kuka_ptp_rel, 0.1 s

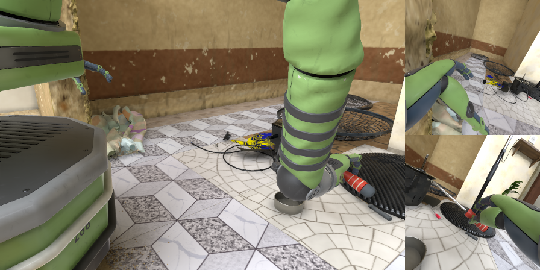R joints 104 81 31 84 -58 -56 -13, 319 -801 98, 50 -37 -78, 53 -58 62, 19, tips 21 68 140, 23 103 143, 6 100 145. L joints 10 64 4 115 -53 -50 34, 569 -5 306, -1 -77 -64, -95 22 -24, 118, tips 15 27 141, 23 -110 144, 6 -110 144. Torso joints 18. Camera -341 -573 452, 93 17 -33, 18 -98 0

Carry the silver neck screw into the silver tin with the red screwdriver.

R: PTP_REL {A1 -0.03, A2 -1.86, A3 -1.13, A4 0.93, A5 0.16, A6 3.48, A7 1.22}
R: GRIP(4.0)
